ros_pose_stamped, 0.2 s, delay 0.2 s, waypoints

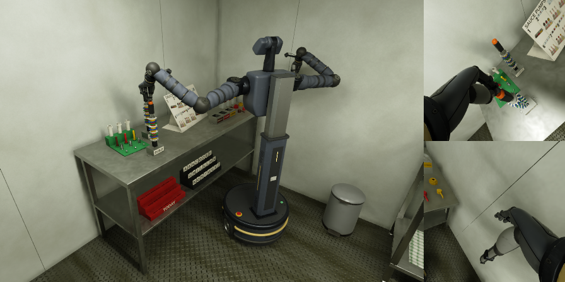R 331 -430 1178, 0 0 -100, 87 -50 0, 96, tips 15 -12 123, 21 106 124, 4 106 125, -13 107 122, -28 104 102. L 121 742 1157, 2 1 -100, -96 -27 -2, 0, tips 14 -50 122, 22 -50 124, 6 -50 123, -10 -43 56, -22 -42 51. Base. Camera -1320 922 1613, 83 -33 -46, -36 -93 2
right_pose: {position: {x: 0.3305, y: -0.4305, z: 1.1777}, orientation: {x: -0.866, y: -0.500, z: 0.001, w: 0.001}}
right_gripper: {position: 0.0960}
right_thumb: {thumb_x: 0.0149, thumb_y: -0.0121, thumb_z: 0.1231}
right_index: {index_x: 0.0211, index_y: 0.1057, index_z: 0.1242}
right_middle: {middle_x: 0.0040, middle_y: 0.1063, middle_z: 0.1253}
right_ring: {ring_x: -0.0125, ring_y: 0.1067, ring_z: 0.1216}
right_little: {little_x: -0.0281, little_y: 0.1044, little_z: 0.1022}
left_pose: {position: {x: 0.1213, y: 0.7421, z: 1.1570}, orientation: {x: -0.797, y: 0.604, z: -0.005, w: 0.007}}
left_gripper: {position: 0.0000}
left_thumb: {thumb_x: 0.0142, thumb_y: -0.0497, thumb_z: 0.1217}
left_index: {index_x: 0.0224, index_y: -0.0497, index_z: 0.1238}
left_middle: {middle_x: 0.0056, middle_y: -0.0497, middle_z: 0.1235}
left_ring: {ring_x: -0.0105, ring_y: -0.0431, ring_z: 0.0558}
left_little: {little_x: -0.0221, little_y: -0.0423, little_z: 0.0508}
base: {forward: 0.0000, left: 0.0000, turn_left: 0.000}

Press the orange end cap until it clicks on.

right_pose: {position: {x: 0.3307, y: -0.4297, z: 1.1777}, orientation: {x: -0.866, y: -0.500, z: 0.001, w: 0.000}}
right_thumb: {thumb_x: 0.0149, thumb_y: -0.0120, thumb_z: 0.1231}
left_pose: {position: {x: 0.1198, y: 0.7393, z: 1.1738}, orientation: {x: -0.798, y: 0.603, z: -0.001, w: 0.001}}
left_thumb: {thumb_x: 0.0162, thumb_y: -0.0577, thumb_z: 0.1157}
left_index: {index_x: 0.0234, index_y: -0.0517, index_z: 0.1238}
left_middle: {middle_x: 0.0046, middle_y: -0.0527, middle_z: 0.1225}
left_ring: {ring_x: -0.0105, ring_y: -0.0421, ring_z: 0.0578}
left_little: {little_x: -0.0221, little_y: -0.0413, little_z: 0.0518}
base: {forward: 0.0000, left: 0.0000, turn_left: 0.001}
